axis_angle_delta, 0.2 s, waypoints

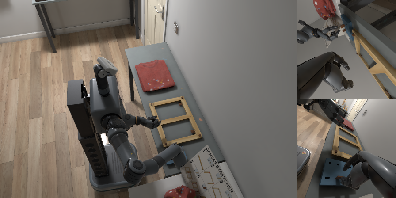R 449 -291 79, 0 0 -100, 35 94 0, 7, tips 17 29 124, 25 63 125, 6 44 75, -13 40 66. L 380 -19 131, 85 49 -18, -50 87 -1, 18, tips 16 -23 124, 26 -70 125, 6 -44 74, -13 -40 66. Base. Camera 133 -909 1575, 12 60 -79, 98 -18 2

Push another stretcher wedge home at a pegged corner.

right position: 0.0 0.0 -0.1; gripper: 0.8; thumb: 0.0 0.0 0.0; index: 0.0 0.0 0.0; middle: 0.0 0.0 0.0; ring: 0.0 0.0 0.0
left position: 0.0 0.0 0.0; thumb: 0.0 0.0 0.0; index: 0.1 0.0 0.0; middle: 0.0 0.0 0.0; ring: 0.0 0.0 0.0
base: 0.0 0.0 0.0
